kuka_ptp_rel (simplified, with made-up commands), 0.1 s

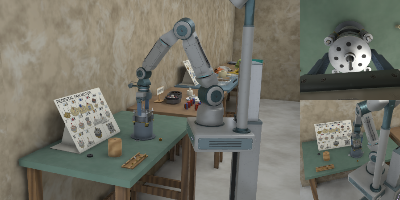R joints -19 20 -41 127 21 38 -14, 425 -114 973, 1 -1 -100, -40 -92 0, 95. Torso joints 549. Base. Camera 417 1822 1450, -2 -98 -21, -100 1 1

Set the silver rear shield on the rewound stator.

PTP_REL {A1 0.11, A2 0.12, A3 0.11, A4 0.03, A5 0.14, A6 -0.10, A7 -0.11}
GRIP(106.3)
